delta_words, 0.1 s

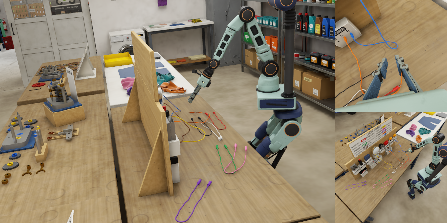R 84 743 2226, -57 81 8, 14 1 99, 28. Base. Camera 855, -3 34 94, 100 10 0

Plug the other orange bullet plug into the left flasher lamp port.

R right 11 down 19 away 23 cw 2 tipright 1
